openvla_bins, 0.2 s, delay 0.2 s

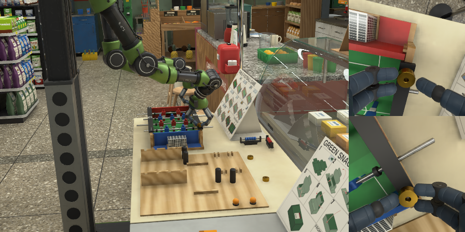R 120 46 2020, 8 95 29, 95 2 -32, 18, tips 0 -18 129, 12 18 131, -12 16 131. L 93 -70 2360, 4 95 30, 98 -10 17, 23, tips 0 20 129, 12 -20 131, -12 -20 131. Base. Camera 1559, -4 -95 -31

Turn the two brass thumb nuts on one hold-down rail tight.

128 128 128 128 131 129 4 128 129 127 128 127 128 128 127 128 128 128 128 128 130 129 31 128 131 128 128 128 128 128 130 128 128 128 128
